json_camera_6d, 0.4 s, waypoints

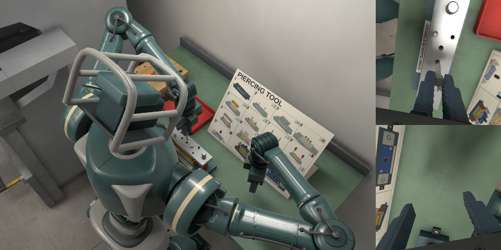R 222 181 1118, 3 60 80, -31 77 -56, 66. L -5 20 1220, 3 60 80, 74 -55 38, 12. Base. Camera 1160, -2 -60 -80
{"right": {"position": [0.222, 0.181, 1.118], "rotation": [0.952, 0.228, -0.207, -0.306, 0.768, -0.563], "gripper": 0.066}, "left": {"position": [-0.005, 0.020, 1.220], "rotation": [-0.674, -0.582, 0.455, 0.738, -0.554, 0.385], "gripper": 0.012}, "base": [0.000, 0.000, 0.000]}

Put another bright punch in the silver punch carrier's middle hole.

{"right": {"position": [0.222, 0.181, 1.118], "rotation": [0.951, 0.228, -0.207, -0.306, 0.767, -0.563], "gripper": 0.066}, "left": {"position": [-0.005, 0.029, 1.232], "rotation": [-0.673, -0.583, 0.455, 0.739, -0.553, 0.385], "gripper": 0.000}, "base": [0.000, 0.000, 0.000]}
